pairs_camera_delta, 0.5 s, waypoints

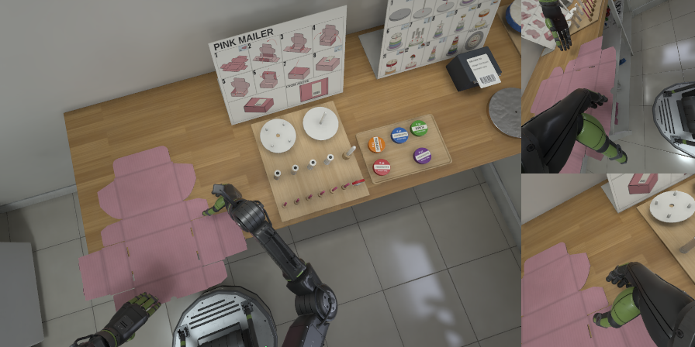R -153 90 979, -73 32 60, 26 -68 68, 69, tips 15 6 125, 21 88 125, 4 91 125, -12 90 122, -28 92 108. L -347 432 921, -12 38 92, -61 70 -36, 96, tips 15 12 123, 21 -106 124, 4 -106 125, -13 -107 122, -28 -104 102. Base. Camera 1050, 0 -22 -97

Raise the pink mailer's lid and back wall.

R: position x=-4 y=-28 z=+4 rotation rx=-8.9 ry=-9.5 rz=+17.2 grip=-9 thumb thumb_x=+0 thumb_y=+5 thumb_z=+0 index index_x=+0 index_y=-4 index_z=+0 middle middle_x=+0 middle_y=-5 middle_z=+0 ring ring_x=+0 ring_y=-3 ring_z=+0 little little_x=+0 little_y=-5 little_z=+1 | L: position x=+0 y=+0 z=+0 rotation rx=+0.0 ry=+0.0 rz=-0.1 thumb thumb_x=+0 thumb_y=+0 thumb_z=+0 index index_x=+0 index_y=+0 index_z=+0 middle middle_x=+0 middle_y=+0 middle_z=+0 | base forward=+0 left=+0 turn_left=+0.0
